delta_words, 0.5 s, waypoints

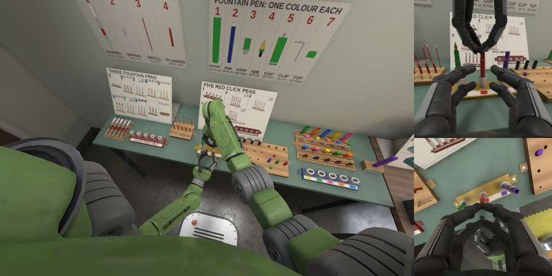R 28 723 412, 0 100 0, 82 0 -57, 2, tips 19 -10 147, 18 8 147, -18 6 146, -18 -6 146. L 14 776 364, 36 2 93, 93 0 -36, 25, tips 18 20 147, 18 -21 146, -18 -20 146, -18 21 147. Base. Camera 840, 0 86 52, 100 0 0

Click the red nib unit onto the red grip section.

R up 5 near 1 tipaway 0 close 2t500509497i500489495m500491496r500509496 L near 1 tipnear 1 close 1t500500500i500500500m500500500r500500500 B500500500
